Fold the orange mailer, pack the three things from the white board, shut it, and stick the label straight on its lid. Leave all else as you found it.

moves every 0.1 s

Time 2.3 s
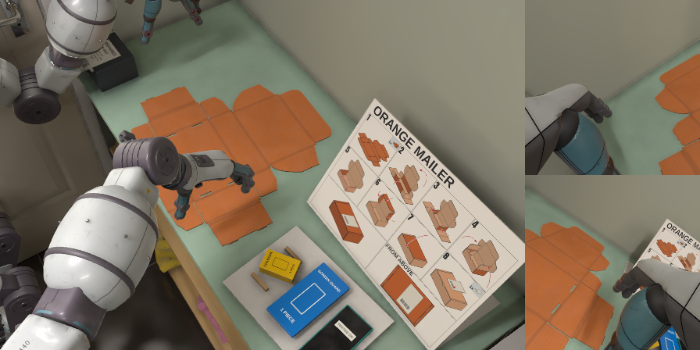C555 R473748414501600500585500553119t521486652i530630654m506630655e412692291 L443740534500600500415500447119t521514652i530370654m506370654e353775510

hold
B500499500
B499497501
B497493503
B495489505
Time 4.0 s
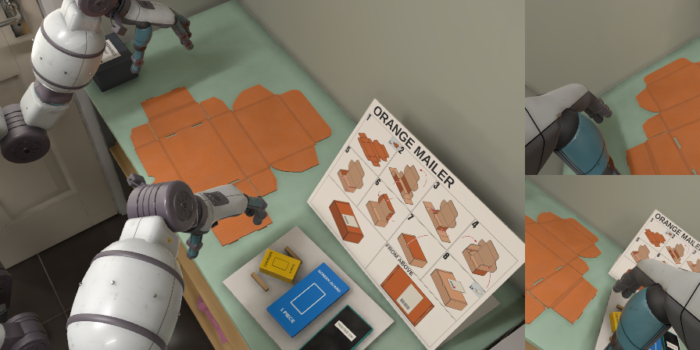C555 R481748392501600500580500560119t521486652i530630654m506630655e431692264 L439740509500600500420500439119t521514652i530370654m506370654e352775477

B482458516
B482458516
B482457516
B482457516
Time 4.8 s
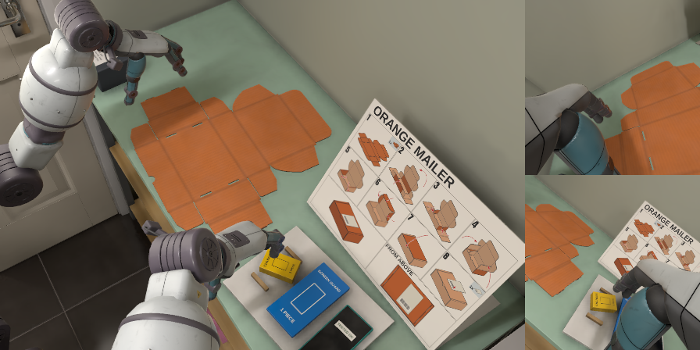C555 R490748372501600500574500567119t521486652i530630654m506630655e451692240 L438740485500600500426500433119t521514652i530370654m506370654e353775445

B485464514
B485467512
B487469511
B488472511
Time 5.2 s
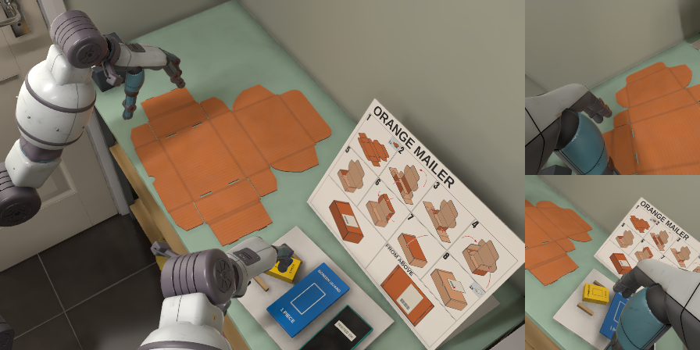C555 R494748364501600500572500570119t521486652i530630654m506630655e460692231 L438740475500600500428500430119t521514652i530370654m506370654e355775432

B489475510
B490478508
B492481507
B494484506
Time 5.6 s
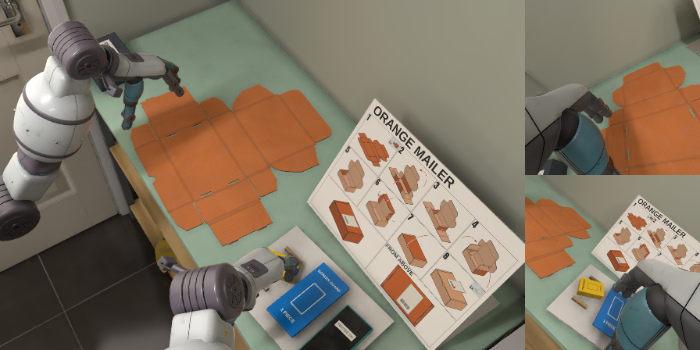C555 R497748359501600500570500571119t521486652i530630654m506630655e466692225 L438740469500600500430500428119t521514652i530370654m506370654e356775424

B495488505
B496492503
hold
hold
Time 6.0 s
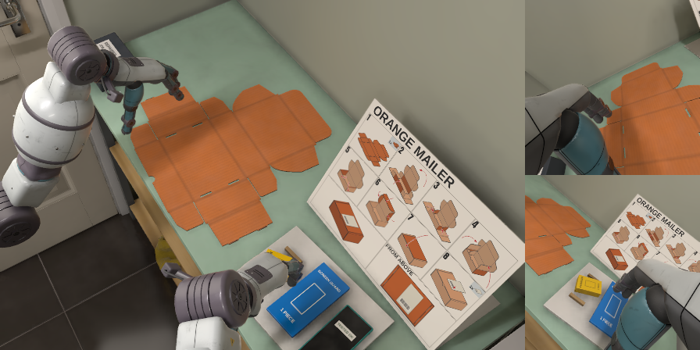C555 R498749357501600500569500572119t521486652i530630654m506630655e469692223 L438740466500600500431500428119t521514652i530370654m506370654e357775420

hold
hold
hold
hold
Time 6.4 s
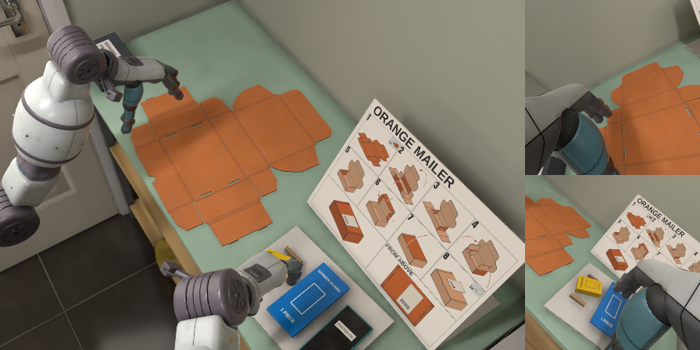C555 R498748357501600500569500572119t521486652i530630654m506630655e469692223 L438740467500600500431500428119t521514652i530370654m506370654e357775421

hold
hold
hold
R500498500 L500497500
R500491500e499498500 L500491500e501492499
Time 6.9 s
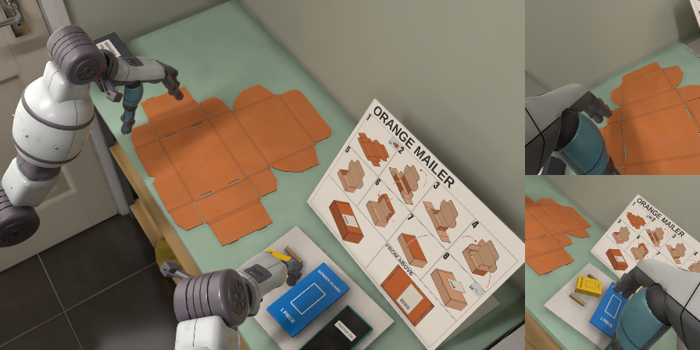C555 R498748357501600500569500572119t521486652i530630654m506630655e469692223 L438740467500600500431500428119t521514652i530370654m506370654e357775421

R500483500e499491500 L500482500e501483497
R501475501501500499500e499480500 L500474500501500499500e500475496
R500471500e499474499 L500470500e501472497
R500468500e499471499 L500467500e502470499
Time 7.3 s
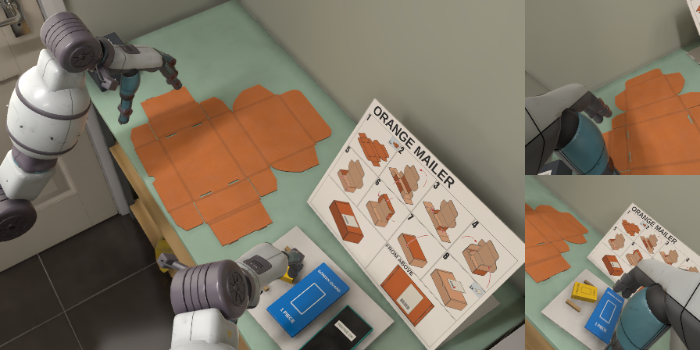C555 R498739357502600501569498572119t521486652i530630654m506630655e468686222 L438730467501600501431502428119t521514652i530370654m506370654e358766420

R500471500e499477500 L500471500e501471498
R501475500500500500500e498486500 L501475500500500500500e498473496
R500477500e496494500 L501477500e496474495
R500476500e495495501 L500475500e495472496
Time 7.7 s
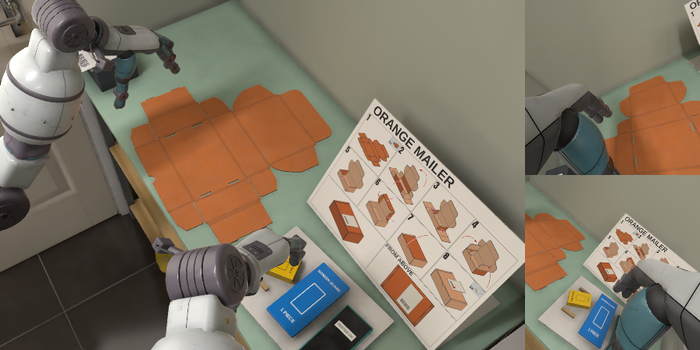C555 R498727357502600501569498572119t521486652i530630654m506630655e468679222 L439718467501600501431502428119t521514652i530370654m506370654e358754419

R499477500500500499500e495496501 L499477500501500500500e494473495
R500477500e495496501 L500477500e494473494
R500478500e495496502 L500478500e493473493
R500478500e494496503 L500478500e493471493
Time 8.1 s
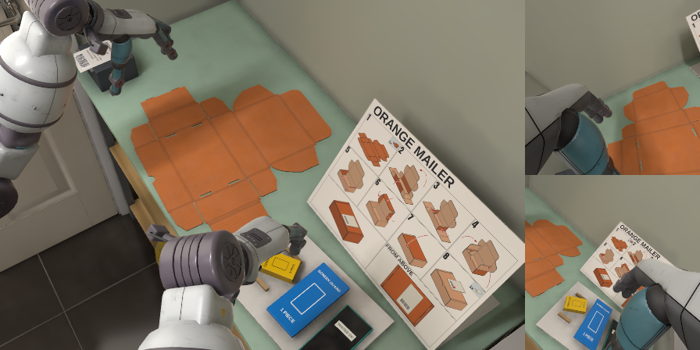C555 R498718357503600501569497572119t521486652i530630654m506630655e466677223 L438709467501600502431503428119t521514652i530370654m506370654e356743417

R500480500e494497503 L500480500e491472492
R499484500500500501500e493499504 L500485499499500500500e490474491
R499491500499500501500e492501504 L499493499e487477489
R499500499499500501500e494504504 L499503500498500501500e489487490
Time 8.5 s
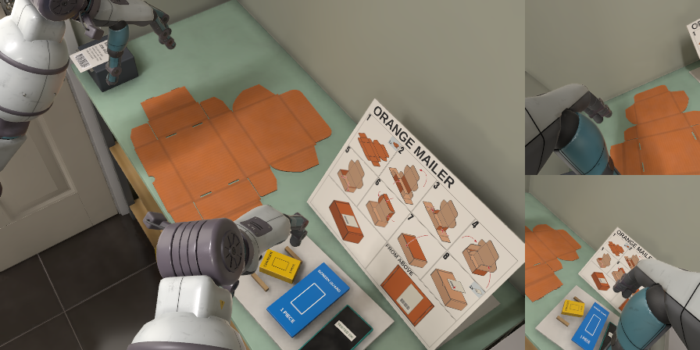C555 R498711357502600501569498572119t521486652i530630654m506630655e463676225 L438702467501600502431502428119t521514652i530370654m506370654e352732413

R499505499499500501500 L500507500
R500507499499500501500 L500509500
hold
R501494501
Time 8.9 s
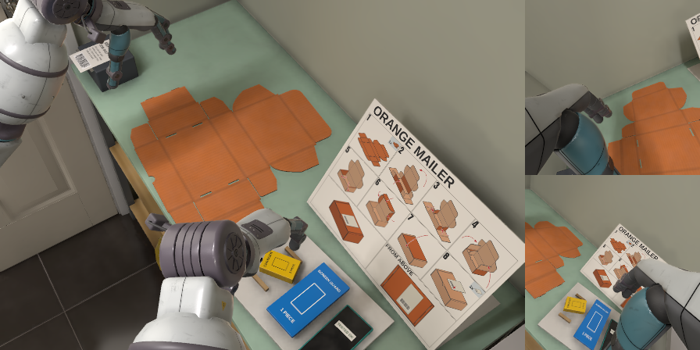C555 R498713357501600500569500572119t521486652i530630654m506630655e462677225 L438705467500600500431500428119t521514652i530370654m506370654e350732412

hold
R499500503t500501501i500499501m500498500 L500500501t500499500i500501500m500502500
R501510516499502501500t500505501i500495501m500495500 L506511513503499498500t500495501i500505501m500505500e482501518
R501522533498504502500t500508501i500492501m500492500 L512524527505498496500t500492501i500508501m500508500e463501535
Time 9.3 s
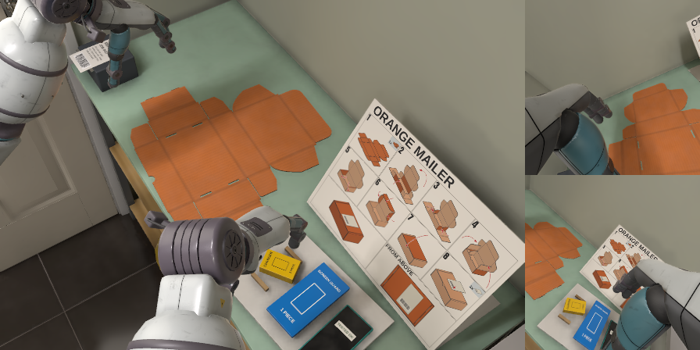C555 R498714359500600500570500572119t521487652i530627654m506628654e462680228 L439705468501600502431502428119t522512652i530373654m506372654e348732414

R501530545497505502500t500511501i500491500m500490500 L515535537507497495500t500490501i500510501m500510500e453500545
R501529548497505501500t500512501i500495499m500489500 L516534539507498493500t500489500i500510500m500511500e454495544
R501529546497506501500i500497498m500489500 L515534536507498493500t500489500i500510500m500511500e458491539
R500528543498506501500t500504499i500496499m500489500 L514532534506498493500t500489500i500510500m500511500e470494524
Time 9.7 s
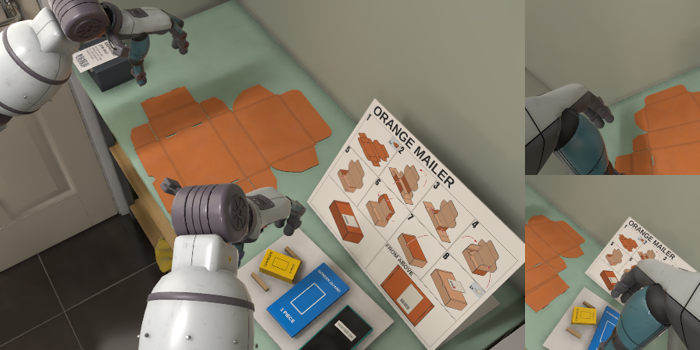C555 R498726377497600495575506566093t521502655i530616655m506615654e464699250 L446720483507599511434513426093t522498653i530386655m506385654e331730431

R500528542498505501500t500501498i500493499m500489500 L515532533506497493500t500490500i500510500m500511500e483501508
R501531543498505501500t500504499i500491500m500489500 L515536534507497493500t500489500i500511500m500511500
R502531544497505501500t500508500i500490500m500495500 L517536535507498493500t500497500i500500499m500501500
R502529545497505501500t500510500i500495500m500495500 L516534537507498493500t500488500i500506500m500503500
